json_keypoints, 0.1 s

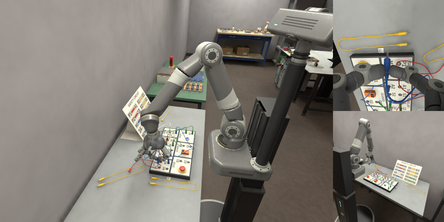R 438 87 1047, -14 -3 -99, 97 -20 -13, 4, tips 0 -17 159, 30 116 164, 0 10 161, -30 124 158. Base. Camera 303 886 1844, 10 -85 -51, -99 -13 2
{"arm": {"points": [455.2, 90.9, 1165.8, 426.6, 89.4, 1048.7, 450.0, 84.6, 1045.5], "thumb": [0.0, -16.9, 158.5], "index": [30.3, 116.3, 164.2], "middle": [0.0, 10.5, 161.2], "ring": [-30.3, 123.7, 157.9]}, "base": [0.0, 0.0, 0.000]}

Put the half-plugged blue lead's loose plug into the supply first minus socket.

{"arm": {"points": [445.7, 82.2, 1160.4, 415.5, 62.6, 1045.4, 434.7, 57.5, 1043.0], "thumb": [0.0, -4.7, 151.4], "index": [30.3, 119.1, 161.9], "middle": [0.0, -8.4, 148.2], "ring": [-30.3, 126.4, 155.3]}}
